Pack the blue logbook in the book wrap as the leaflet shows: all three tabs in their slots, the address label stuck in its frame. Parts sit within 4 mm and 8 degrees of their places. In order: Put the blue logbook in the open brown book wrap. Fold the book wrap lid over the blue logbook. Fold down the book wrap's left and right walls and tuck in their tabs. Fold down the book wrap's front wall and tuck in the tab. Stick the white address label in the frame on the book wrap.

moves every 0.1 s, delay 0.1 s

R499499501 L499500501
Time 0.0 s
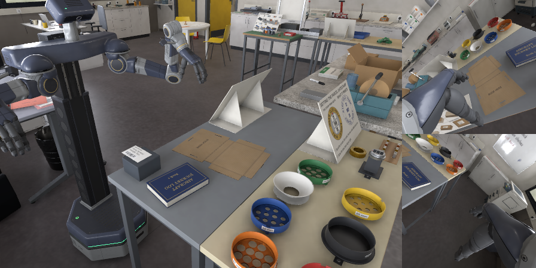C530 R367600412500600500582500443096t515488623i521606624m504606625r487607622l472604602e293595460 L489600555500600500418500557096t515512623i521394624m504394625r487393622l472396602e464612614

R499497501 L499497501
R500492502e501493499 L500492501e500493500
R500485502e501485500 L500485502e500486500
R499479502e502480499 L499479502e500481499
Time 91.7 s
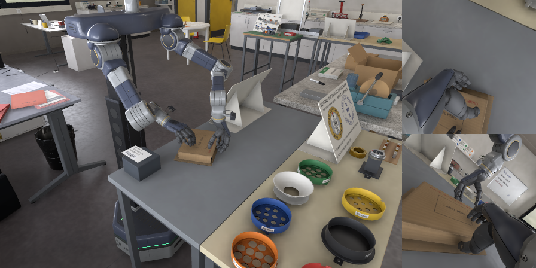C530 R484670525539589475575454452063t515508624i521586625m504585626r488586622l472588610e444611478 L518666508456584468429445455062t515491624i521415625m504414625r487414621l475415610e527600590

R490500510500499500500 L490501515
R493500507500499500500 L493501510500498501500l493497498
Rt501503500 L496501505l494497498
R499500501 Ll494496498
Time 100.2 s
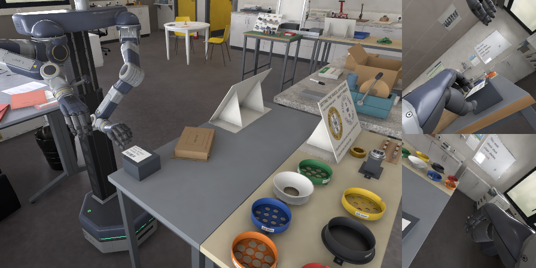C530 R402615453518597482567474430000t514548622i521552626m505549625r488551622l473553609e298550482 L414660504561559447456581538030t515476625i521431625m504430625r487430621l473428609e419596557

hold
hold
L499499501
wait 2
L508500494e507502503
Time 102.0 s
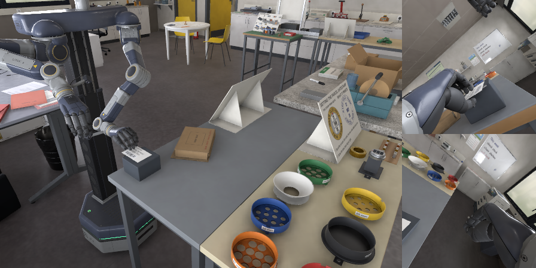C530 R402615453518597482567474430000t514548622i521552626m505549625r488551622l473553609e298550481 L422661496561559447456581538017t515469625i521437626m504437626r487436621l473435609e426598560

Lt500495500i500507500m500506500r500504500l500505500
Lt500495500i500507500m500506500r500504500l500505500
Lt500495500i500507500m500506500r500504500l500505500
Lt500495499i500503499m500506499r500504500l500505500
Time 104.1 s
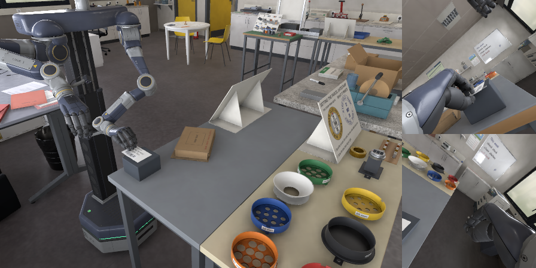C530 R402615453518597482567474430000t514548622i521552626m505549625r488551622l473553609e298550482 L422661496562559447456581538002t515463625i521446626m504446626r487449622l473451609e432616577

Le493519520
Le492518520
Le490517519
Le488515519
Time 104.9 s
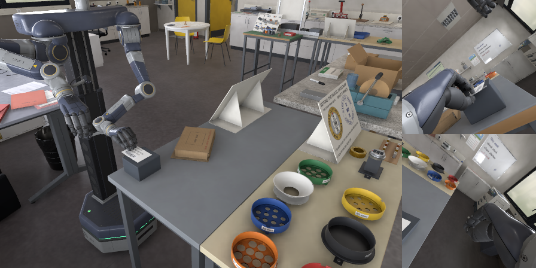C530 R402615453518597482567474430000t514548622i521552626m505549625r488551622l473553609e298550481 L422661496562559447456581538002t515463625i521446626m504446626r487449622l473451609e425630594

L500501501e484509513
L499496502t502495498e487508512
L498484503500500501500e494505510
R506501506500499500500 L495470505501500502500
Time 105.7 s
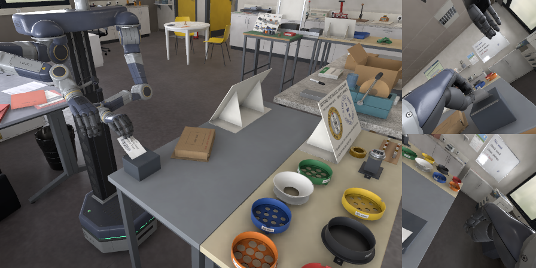C530 R412619460518597483571475434000t514548622i521552626m505549625r488551622l473553609e310557473 L419642500556565449452576544000t516461624i521448626m504447625r488451622l473451609e418638609

R537515527500494502500 L537484524505515504500
R533514526500495501500e540516486 L541494523503515502500
R526511521501496501500e534511490 L533497519501513501500
R520509515500497501500e526508494 L526499514501510501500e480496514
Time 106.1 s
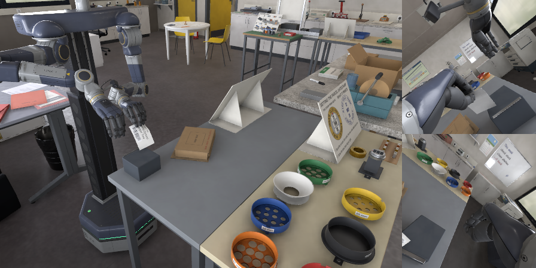C530 R428626471517598486577478440000t514548622i521552626m505549625r488551622l473553609e328564466 L435636510541572445458569559000t516461624i521448626m504447625r488451622l473451609e403639631

R518509514500497500500e524508496 L524500512501509501500e485500509
R519508513501497500500 L524500512501510501500e487500505
R518506513501497500500 L526499513501508500500
R516506514500497500500 L521500512501508500500
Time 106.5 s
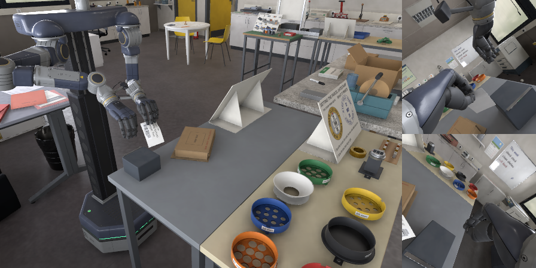C530 R436630476517598488580479443000t514548622i521552626m505549625r488551622l473553609e338567465 L445636515532574441466567566000t516461624i521448626m504447625r488451622l473451609e398639634

R516506514500498501500 L520500511500507501500
R516506513500498501500 L520500510500507501500
R518507513500497500500 L523501511501509501500
R521509515500496500500e525506502 L527502513501511501500
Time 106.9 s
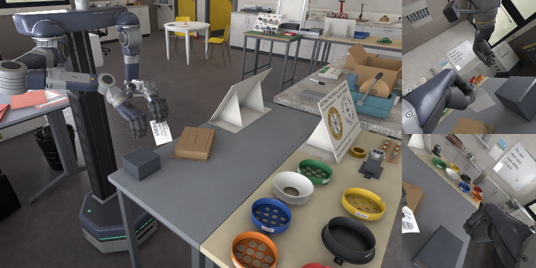C530 R443633481516598489582480446000t514548622i521552626m505549625r488551622l473553609e345570465 L454637518525575439472566569000t516461624i521448626m504447625r488451622l473451609e398639633

R523510517500496501500e528505503 L529502514500511500500
R527511520500496501500e531508505 L534503516499513500500
R532513524501495501500e537512509 L541505519498516500500
R536515527501495501500e539511511 L546506521497517500500
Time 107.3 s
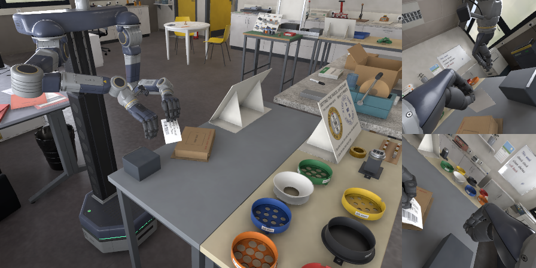C530 R453638488516598490585481451000t514548622i521552626m505549625r488551622l473553609e357573467 L467638524514575436484566574000t516461624i521448626m504447625r488451622l473451609e404640626

R538516527501494501500e541510515 L548506522497517500500t499497499m500502500
R537516527501494501500e540510518 L548506522497518500500
R536516527500494501500e538510520 L547506522497518500500
R536516527500494501500e537510523 L535504517498514499500
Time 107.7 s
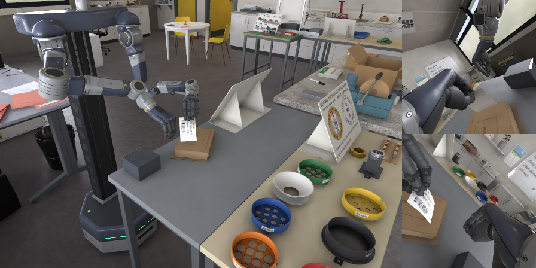C530 R470645500514599493590484458000t514548622i521552626m505549625r488551622l473553609e375578473 L487641533496572431503569572000t515461624i521448626m504448625r488451622l473451609e424637615

R537515527501494500500e535509525 L515502509
R527511521501496500500
R510504509
R500499501 L496499499500500500500
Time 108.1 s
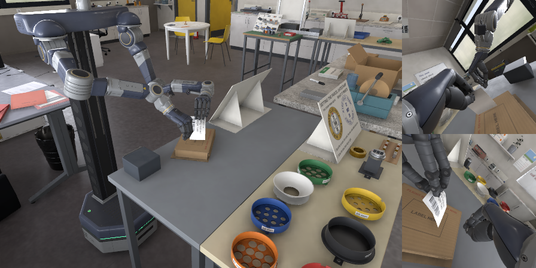C530 R486652512512599495593487466000t514548622i521552626m505549625r488551622l473553609e390581483 L497642538488571430513571569000t515461624i521448626m504448625r488451622l473451609e437632613

hold
hold
hold
hold
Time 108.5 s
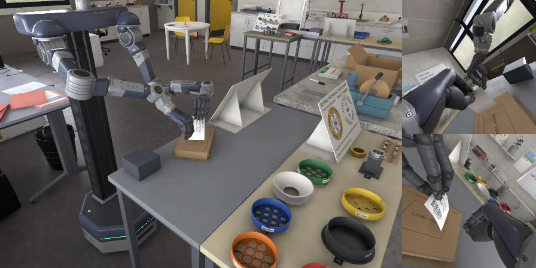C530 R486652511513599495593486466000t514548622i521552626m505549625r488551622l473553609e390582483 L496642538488570430513571569000t515461624i521448626m504448625r488451622l473451609e437632613

R498499499 L499499500
L498499499
hold
R499500500
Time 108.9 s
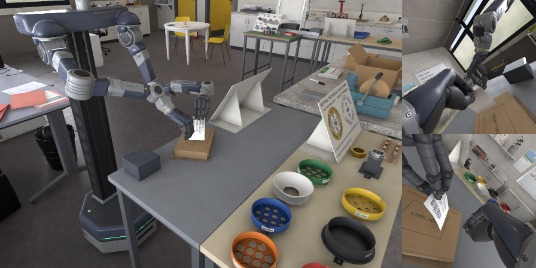C530 R486652511513599495593486466000t514548622i521552626m505549625r488551622l473553609e389582483 L496642537488570430513571569000t515461624i521448626m504448625r488451622l473451609e437632612

hold
L499501502
L499511506498500501500
L498522509496501501500
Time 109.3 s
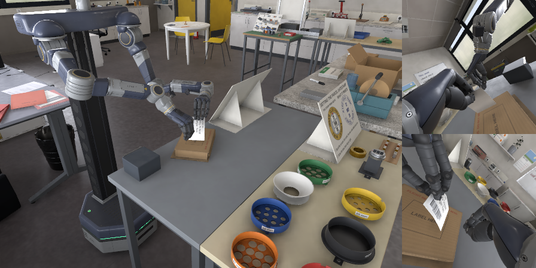C530 R486652511513599495593486466000t514548622i521552626m505549625r488551622l473553609e389582483 L496645538487570429512572569000t515461624i521448626m504448625r488451622l473451609e437632613

L498526511495501501500
L500524512495501501500
L501523513495501500500
L501520511495500500500
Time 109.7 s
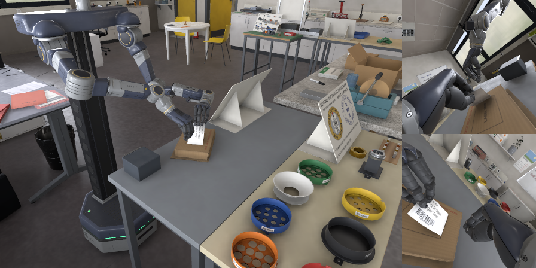C530 R486652511513599495593486466000t514548622i521552626m505549625r488551622l473553609e389582483 L496656543485564424512577562000t515461624i521448626m504448625r488451622l473451609e438632614

L500512507497500501500
hold
hold
hold
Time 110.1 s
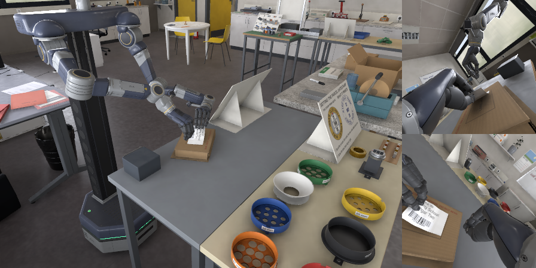C530 R486652511513599495593486466000t514548622i521552626m505549625r488551622l473553609e389582483 L497659545485561422512579560000t515461624i521448626m504448625r488451622l473451609e439631614

hold
hold
L498499500
hold
hold
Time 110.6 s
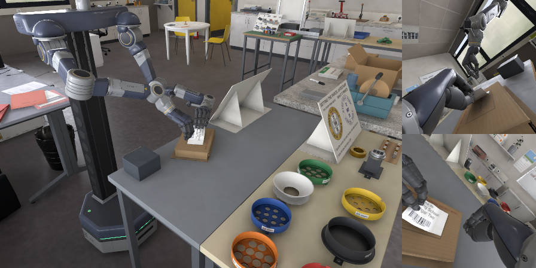C530 R486652511513599495593486466000t514548622i521552626m505549625r488551622l473553609e389582483 L497659545485561423512579560000t515461624i521448626m504448625r488451622l473451609e439631614

hold
L498498500500501500500
L497498501
L497501502500501500500
L498505502
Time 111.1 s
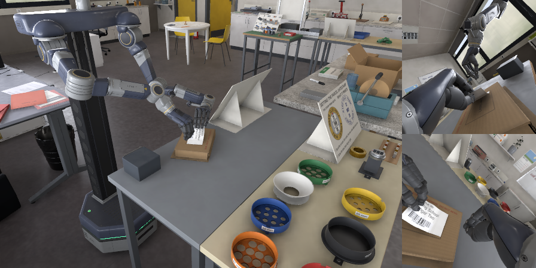C530 R486652511513599495593486466000t514548622i521552626m505549625r488551622l473553609e389582483 L496658545484561423512579560000t515461624i521448626m504448625r488451622l473451609e439631614

L499504502i500503499
L499501501
hold
hold
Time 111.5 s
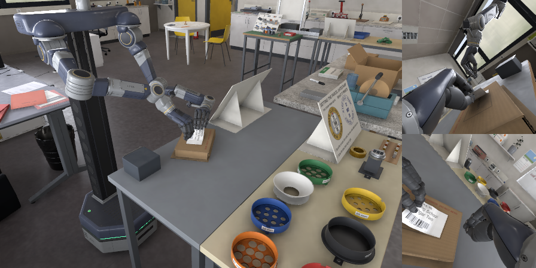C530 R486652511513599495593486466000t514548622i521552626m505549625r488551622l473553609e389582483 L496660545483561423512579560000t515461624i522449626m504448625r488451622l473451609e440631614

R504508512 L499501501
R509517524 L499503502
R511520528e519512523 L500504502
R510519526e518510523 L500504502
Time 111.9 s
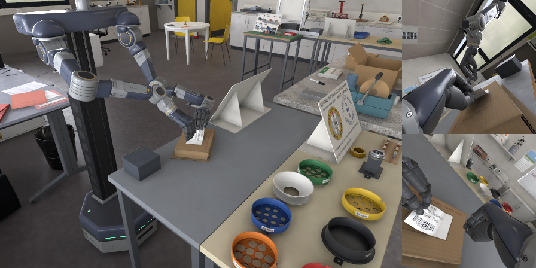C530 R489657518513599495593486466000t514548622i521552626m505549625r488551622l473553609e395586490 L496661546483561423512579560000t515461624i522449626m504448625r488451622l473451609e440631614

R508519522 L499502502
R504518518
R501514510
R499512503
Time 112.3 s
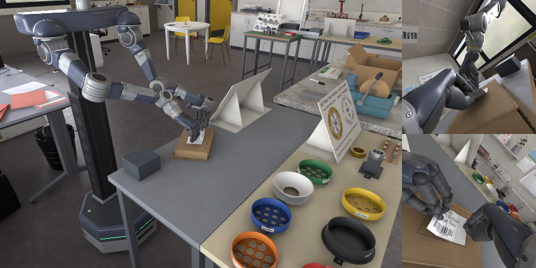C530 R492665526513599495593486466000t514548622i521552626m505549625r488551622l473553609e399590496 L496662546483561423512579560000t515461624i522449626m504448625r488451622l473451609e441630614

R499506499
hold
hold
hold
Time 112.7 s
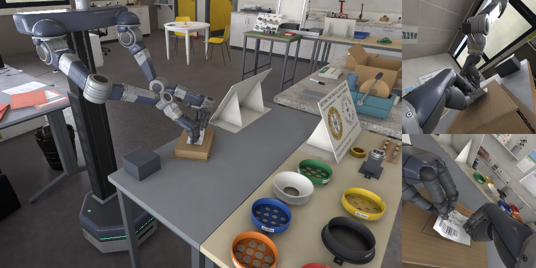C530 R493667527514599495593485466000t514548622i521551626m505549625r488551622l473553609e399591498 L496662546483561423512579560000t515461624i522449626m504448625r488451622l473451609e441630614

hold
hold
L500500499
hold
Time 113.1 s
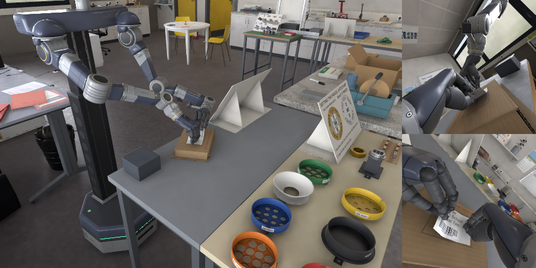C530 R493667527514599495593485466000t514548622i521551626m505549625r488551622l473553609e399591498 L496662546483561423512579560000t515461624i522449626m504448625r488451622l473451609e441630614

hold
hold
R498505500 L499497498t500498500i500501500
L499495497t499500500i500501500
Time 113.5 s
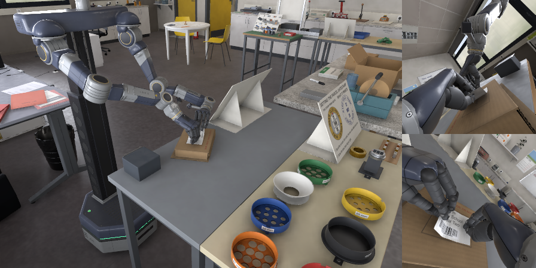C530 R493667527514599495593485466000t514548622i521551626m505549624r488551622l473553609e399591498 L496662546483561423512579560000t516461624i522449626m504448625r488451622l473451609e441630614

L499496497t500502500i500499500m500498500r500498500l500498500
L499498498t500503500i500497500m500497500r500497500l500497500
L499501500t500504499i500494500m500495500r500495500l500496500
L500504503t500507499i501487500m500491500r500487501l499489500
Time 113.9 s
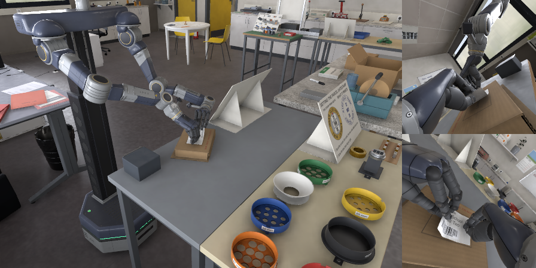C530 R493667527514599495593485466000t514548622i521551626m505549624r488551622l473553609e399591498 L496661545483561423512579560002t516464625i521449626m504446625r488449621l473449609e440630614

L500505505t500508499i500487500r500490500l499488500
L500504505t499507500i499494498r500493500l500493500
L501502507t499505500i499497499l500495500
L502499510t499503501l500497500
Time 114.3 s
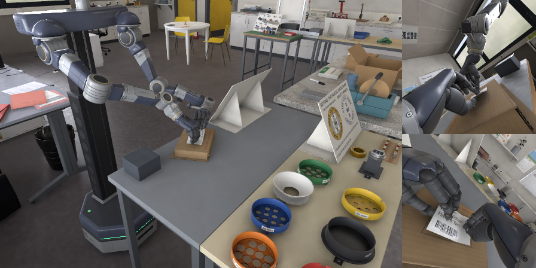C530 R493667527514599495593485466000t514548622i521551626m505549624r488551622l473553609e399591498 L496663547483561423512579560019t515472624i521438625m504438625r488438622l472438609e441630615

R498505499 L503498514r500499500
L502498515t500500501i500497500m500497500r500497500l500496500
L502497516t501498500l500497500
L502495517
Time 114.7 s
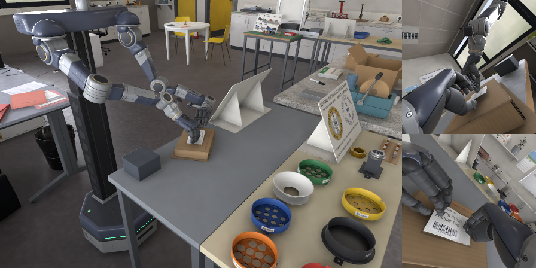C530 R493667527514599495593485466000t514548622i521551626m505549624r488551622l473553609e399591498 L497663552484561423512579560023t514475625i521436625m504437625r488436622l472434609e442630616

L501497511t500498499
Lt500499500
Lt500499500
hold
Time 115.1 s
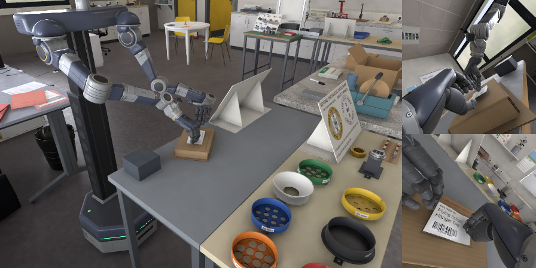C530 R493667527514599495593485466000t514548622i521551626m505549624r488551622l473553609e399591498 L498662557483561423512579560023t515472624i521434625m504435625r488434622l472432609e442630618

hold
hold
R498500499 L501489508t500503500i500497500m500497500r500497500l500497500
R498494500 L502478517t500505500i500496500m500495500r500495500l500495500
R500491508i498482492 L502474521t500505500i500495500m500495500r500495500l500495500
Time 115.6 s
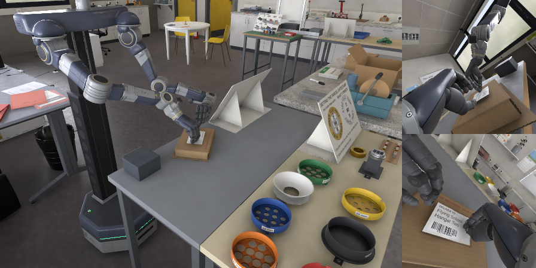C530 R493666527513599495593486466000t514548622i521552626m505549625r488551622l473553609e399591497 L499657560483561423512579560027t515474624i521432625m504432625r488432622l472429609e441631619

R501491518e508494508 L502474521t500504500m500496500r500496500l500496500
R501497522e511497513 L501475520t500505500i500495500m500495500r500495500l500495500
R502503519 L501477519
R501508512i496484492 L501486511l500498500
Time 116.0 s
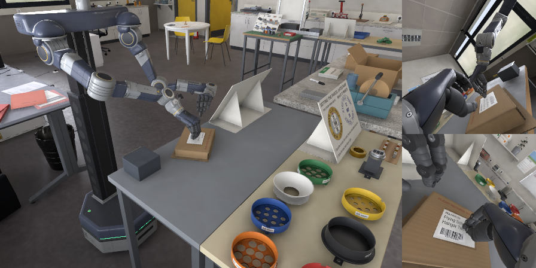C530 R494665534513599495593486466000t515549621i523550625m505549625r488551622l473553609e402590500 L500648568484562423512579560037t515479624i521427625m504427625r488426622l472424609e440631620

R499509503 L500495503
R498506499
R498503499 L498499499
R498499499
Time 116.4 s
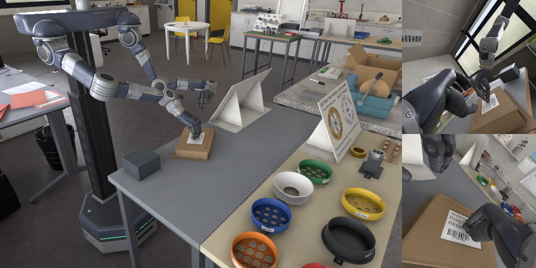C530 R494667536514599495593486466000t514549621i523550625m505549624r488551622l473553609e403592503 L500645570483561423512579560040t515481624i521425625m504425625r488425622l472423609e441631621

R498494501
R500491508
R501492517
R502498521e509498516
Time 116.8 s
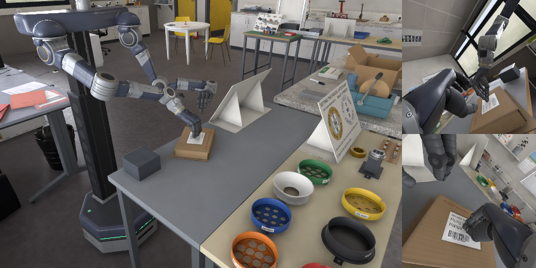C530 R495664540513599495593486466000t514549621i523550625m505549624r488551622l473553609e405591505 L501646570483561423512579560040t515481624i521425625m504425625r488425622l472423609e441631621

R502503520
R501507512
R499509503
R499506499
